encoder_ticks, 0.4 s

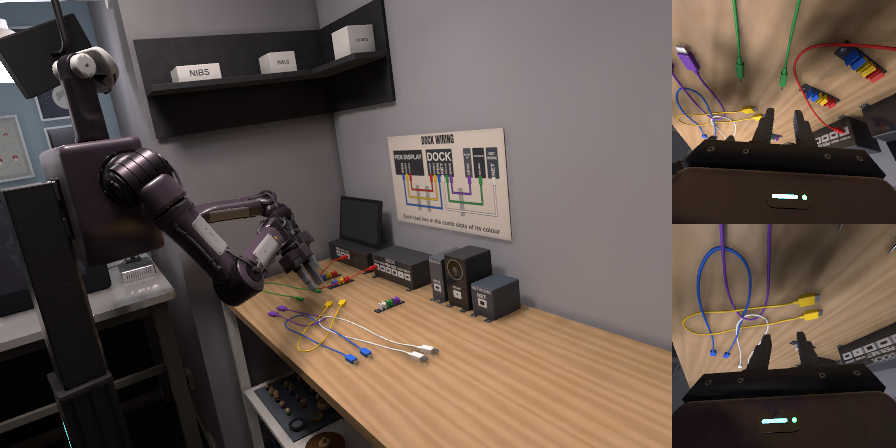R joints 24 15 -42 92 -15 -107 114, 516 -145 95, 23 -47 -85, 90 44 0, 36. L joints 52 10 -39 48 -71 -27 20, 619 6 92, 12 -51 -85, 97 22 0, 28. Torso joints 860. Base. Camera -225 -1213 554, 61 76 -22, 75 -64 -15
2322,2221,1568,3095,1872,828,3349,36,2639,2158,1606,2593,1242,1745,2277,28,860,0,0,2048

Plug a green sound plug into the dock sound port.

2321,2220,1575,3105,1871,818,3343,36,2641,2161,1607,2606,1232,1743,2290,28,835,0,0,2048
